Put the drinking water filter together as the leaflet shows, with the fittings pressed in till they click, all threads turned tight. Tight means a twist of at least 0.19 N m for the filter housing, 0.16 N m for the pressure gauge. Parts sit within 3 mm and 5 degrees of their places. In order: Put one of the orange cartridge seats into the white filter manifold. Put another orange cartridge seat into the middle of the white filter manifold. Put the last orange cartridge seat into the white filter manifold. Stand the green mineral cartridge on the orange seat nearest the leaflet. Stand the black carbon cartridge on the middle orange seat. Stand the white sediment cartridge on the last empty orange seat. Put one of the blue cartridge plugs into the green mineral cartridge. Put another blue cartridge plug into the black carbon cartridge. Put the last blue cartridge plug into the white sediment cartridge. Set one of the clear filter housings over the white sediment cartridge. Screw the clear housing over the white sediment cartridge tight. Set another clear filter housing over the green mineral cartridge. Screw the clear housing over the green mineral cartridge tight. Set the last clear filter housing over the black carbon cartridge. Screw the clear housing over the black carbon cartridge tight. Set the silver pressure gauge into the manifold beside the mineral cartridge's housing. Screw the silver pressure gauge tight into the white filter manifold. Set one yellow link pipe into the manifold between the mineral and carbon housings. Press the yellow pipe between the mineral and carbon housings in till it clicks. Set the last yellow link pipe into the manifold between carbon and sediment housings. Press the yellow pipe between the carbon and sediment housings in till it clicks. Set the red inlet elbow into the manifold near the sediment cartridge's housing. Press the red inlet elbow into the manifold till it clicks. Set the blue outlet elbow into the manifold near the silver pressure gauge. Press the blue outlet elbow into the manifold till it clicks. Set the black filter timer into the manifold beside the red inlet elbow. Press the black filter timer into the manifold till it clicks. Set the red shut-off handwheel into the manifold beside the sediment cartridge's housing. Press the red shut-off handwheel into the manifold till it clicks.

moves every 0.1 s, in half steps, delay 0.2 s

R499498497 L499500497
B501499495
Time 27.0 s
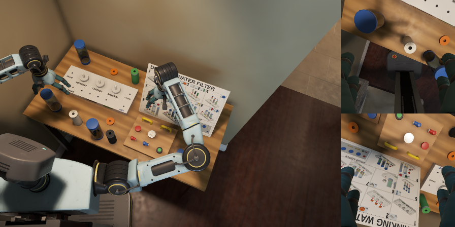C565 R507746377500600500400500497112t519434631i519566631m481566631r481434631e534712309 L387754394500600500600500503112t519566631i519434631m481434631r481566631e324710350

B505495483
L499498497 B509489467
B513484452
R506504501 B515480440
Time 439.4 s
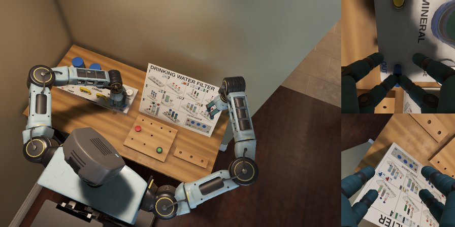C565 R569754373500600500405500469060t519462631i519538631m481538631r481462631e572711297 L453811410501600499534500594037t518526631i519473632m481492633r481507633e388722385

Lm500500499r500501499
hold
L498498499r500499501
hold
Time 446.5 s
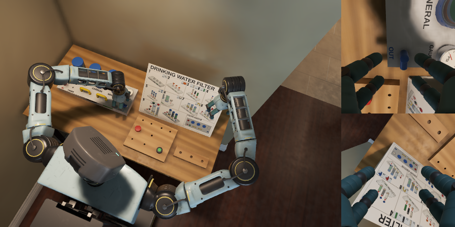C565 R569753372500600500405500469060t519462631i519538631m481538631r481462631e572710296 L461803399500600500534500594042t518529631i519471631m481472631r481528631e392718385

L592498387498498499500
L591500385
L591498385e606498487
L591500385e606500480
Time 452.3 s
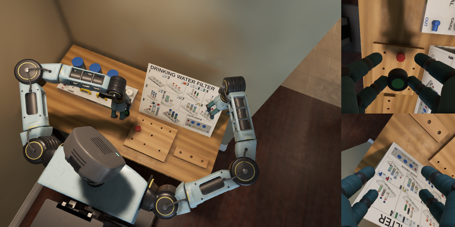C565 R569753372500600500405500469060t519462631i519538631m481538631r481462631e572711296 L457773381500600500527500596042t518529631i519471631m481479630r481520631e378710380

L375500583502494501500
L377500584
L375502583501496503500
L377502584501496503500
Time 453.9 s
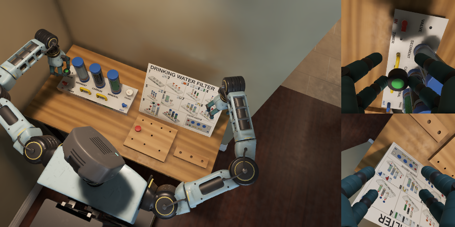C565 R569753372500600500405500469060t519462631i519538631m481538631r481462631e572710296 L382782435500600499519501598042t518529631i519471631m481479630r481520631e351722365

L494618498
L497592497
L499558497
hold
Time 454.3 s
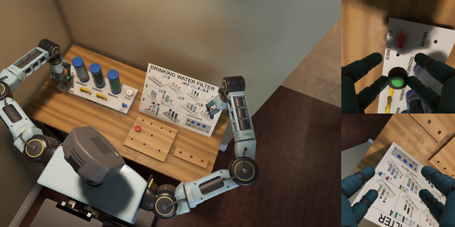C565 R569753372500600500405500469060t519462631i519538631m481538631r481462631e572710296 L380801436500600499519501598042t518529631i519471631m481480630r481520630e353726367

hold
hold
hold
L500514496
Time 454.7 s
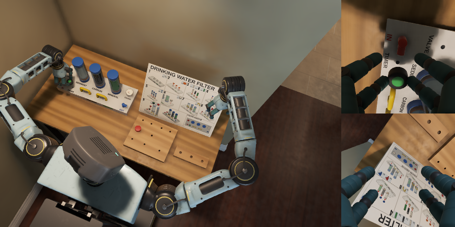C565 R569753372500600500405500469060t519462631i519538631m481538631r481462631e572710296 L380805436499600500519501598042t518529631i519471631m481480630r481520630e353727368

L502530494503500499500
L502542494
L502542494
L502536496
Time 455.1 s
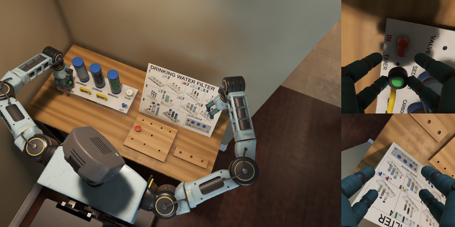C565 R569753372500600500405500469060t519462631i519538631m481538631r481462631e572710296 L380809436500600500519500598042t518529631i519471631m481480630r481520630e353728368

L501526498
L499514497
L499506497
hold
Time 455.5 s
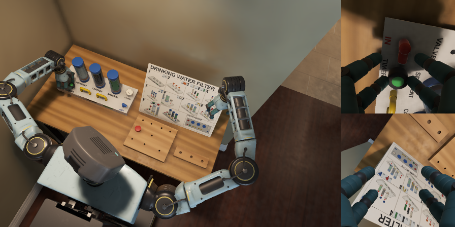C565 R569753372500600500405500469060t519462631i519538631m481538631r481462631e572710296 L381814436500600501519499598042t518529631i519471631m481480630r481520630e354730369

hold
L501508498
L499514497e508498508
L499514497
L499512497
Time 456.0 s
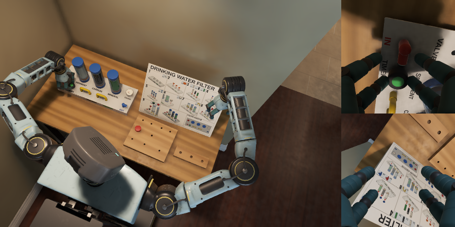C565 R569753372500600500405500469060t519462631i519538631m481538631r481462631e572710296 L381814436500600501519499598042t518529631i519471631m481480630r481520630e355730369

hold
hold
hold
hold
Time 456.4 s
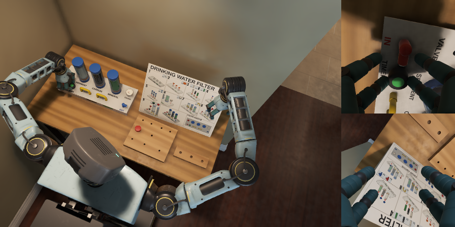C565 R569754372500600500405500469060t519462631i519538631m481538631r481462631e572710296 L381815435500600501519499598042t518529631i519471631m481480630r481520630e355730369

Lm500510497r500490497
Lm500499500r500499500
L499504497499498502500t500502500i500498500m500498500r500502500
L499502497t500505500i500495500m500496500r500504500
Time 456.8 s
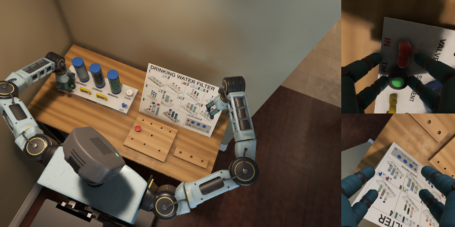C565 R569753372500600500405500469060t519462631i519538631m481538631r481462631e572710296 L381815435500600501519499598042t518529631i519471631m481479630r481521630e355730369

L499492497m500490500r500510500
L499480497t500502500i500497500m500489501r500511501
L501472498m500492501r500508501
L500470500
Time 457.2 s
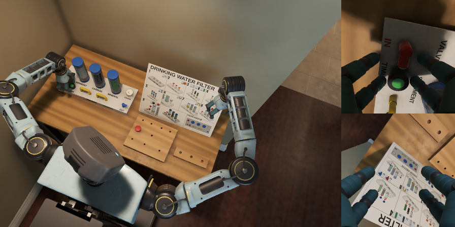C565 R569753373500600500405500469060t519462631i519538631m481538631r481462631e572710296 L380815435499600500518500598050t518533631i519467631m481471630r481529631e355729369

L500478500
L500488500498500499500
hold
hold
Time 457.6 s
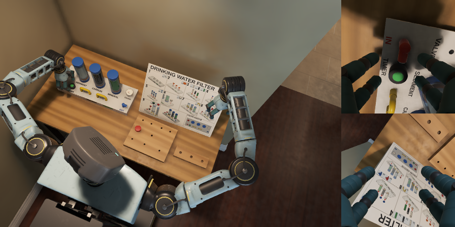C565 R569753372500600500405500469060t519462631i519538631m481538631r481462631e572710296 L380811436500600500518500598050t518533631i519467631m481468631r481533631e354729369

hold
Lm500508500r500493500
Lm500511502r500488502
Lm500511502r500488502
Lm500512501r500487501
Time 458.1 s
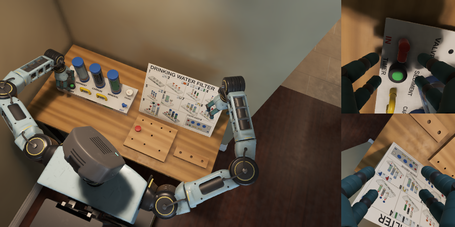C565 R569753372500600500405500469060t519462631i519538631m481538631r481462631e572710296 L380811436500600500518500598050t518533631i519467631m481471631r481530631e354729369

Lm500514499r500485499
Lm500513498r500487498
hold
hold
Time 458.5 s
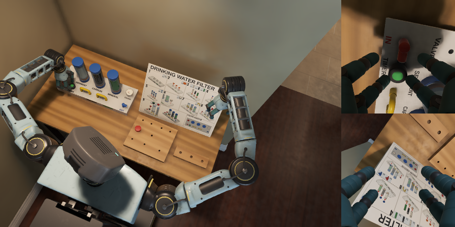C565 R569753372500600500405500469060t519462631i519538631m481538631r481462631e572710296 L380811436500600500518500598050t518533631i519467631m481485632r481514633e354729369

hold
L501506498
L501516498
L501524498
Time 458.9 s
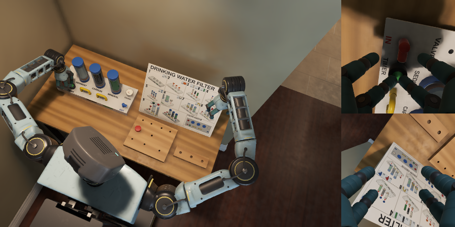C565 R569753372500600500405500469060t519462631i519538631m481538631r481462631e572710296 L380812436500600500518500598050t518533631i519467631m481491631r481508631e355729369

L499530497
L500536496
L499542497m500500502
L499542497m500499503r500497500
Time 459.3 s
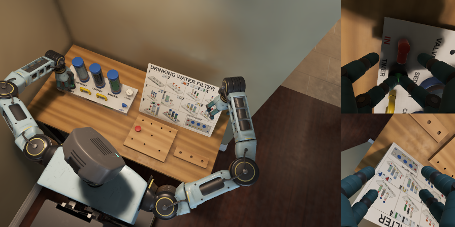C565 R569753372500600500405500469060t519462631i519538631m481538631r481462631e572710296 L381813436500600500518499598050t518533631i519467631m481493630r481509631e355729370

L499530497r500499502
L496518498m500499503r500499503
L496504498
L498492499
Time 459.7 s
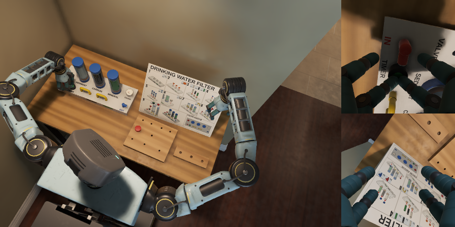C565 R569753371500600500405500468060t519462631i519538631m481538631r481462631e572710297 L381814435501600500518499598050t518533631i519467631m481493631r481507631e356730370

L497480497
L497478497m500499498r500503498
Lm500500498
Lr500501498
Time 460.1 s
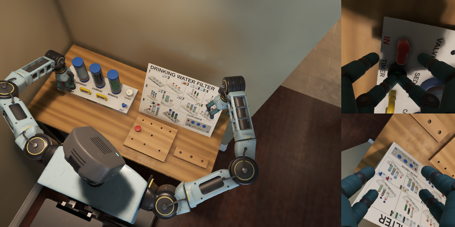C565 R569754373500600500405500469060t519462631i519538631m481538631r481462631e572711296 L381812436500600499518501598050t518533631i519467631m481492632r481507633e355729369

L502496496
Lr500500501
hold
hold
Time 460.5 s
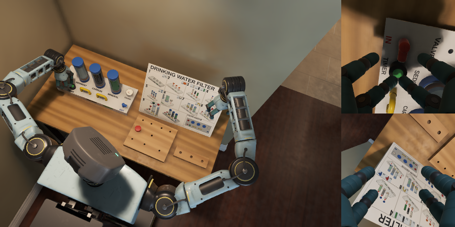C565 R569753372500600500405500469060t519462631i519538631m481538631r481462631e572710296 L380811436500600500518500598050t518533631i519467631m481492631r481508631e354729369

L500480496t500497500i500503500m500485501r500514501
L499456497m500478500r500522500
L501420498
L501390498r500512499
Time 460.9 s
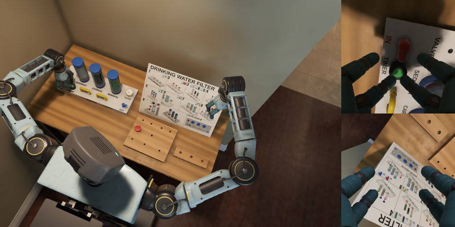C565 R569753372500600500405500469060t519462631i519538631m481538631r481462631e572710296 L380809435500600500518500598046t518531631i519469631m481482632r481518632e354728368

L501370498
L503362497m500498500e492466488
L518368488e497466492
L541382476500496500500e500468496
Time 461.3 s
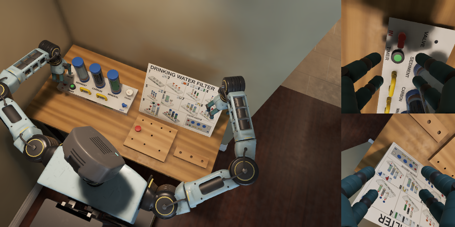C565 R569753372500600500405500469060t519462631i519538631m481538631r481462631e572710296 L381790436500600500518500598044t518530631i519470631m481470631r481530631e351724365

L573418462500494500500
L599452447499490502500
L618480438497488501500
L626494434498488499500
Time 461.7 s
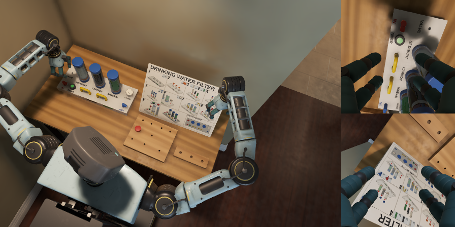C565 R569753372500600500405500469060t519462631i519538631m481538631r481462631e572710296 L392775430500600501515499599044t518530631i519470631m481470631r481530631e351720365

L630498432498488499500
L630500432498488499500e539482532
L630500430498486499500e546476535
L630500432499486497500e555474539
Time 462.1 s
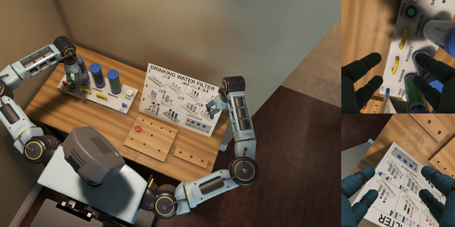C565 R569753372500600500405500469060t519462631i519538631m481538631r481462631e572710296 L413774419499600500508500600044t518530631i519470631m481470631r481530631e355718368

L630502432499486497500
L630502432499488497500
L630502432498488499500
L630500430498488499500
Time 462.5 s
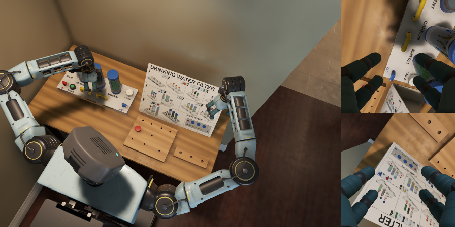C565 R569753372500600500405500469060t519462631i519538631m481538631r481462631e572710296 L433774409499600500500500600044t518530631i519470631m481470631r481530631e364714374

L630500430499488497500e597476537
L630500430499486497500
L630500432499486497500
L630500432499486497500
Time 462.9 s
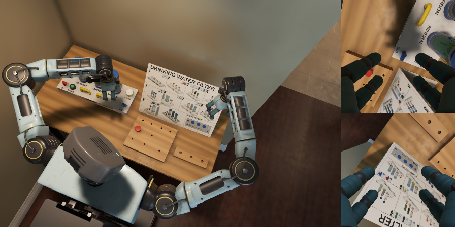C565 R569754372500600500405500469060t519462631i519538631m481538631r481462631e572710296 L451774400499600500494500600044t518530631i519470631m481470631r481530631e378710380

L630502432499488497500
L628506431501488498500
L619524436501488498500
L602550444499490497500
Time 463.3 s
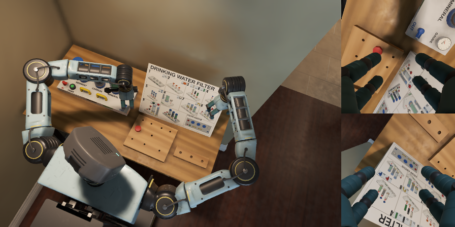C565 R569753372500600500405500469060t519462631i519538631m481538631r481462631e572710296 L472774389499600500487500599044t518530631i519470631m481470631r481530631e397708383

L569586460
L537614479499496497500e555546504
L513632490
L502634496
